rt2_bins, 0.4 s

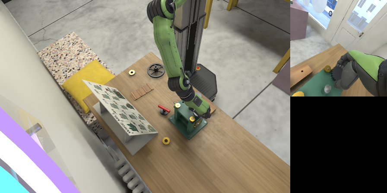R 465 -535 214, -1 4 -100, 96 27 0, 40, tips 9 20 124, 25 74 125, 6 75 125, -10 42 57. Base. Camera 668 -907 1071, -45 24 -86, 63 77 -11

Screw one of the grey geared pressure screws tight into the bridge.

0 128 128 128 128 128 128 132 120 102 134 131 142 131 128 144 132 128 128 128 128 128 128
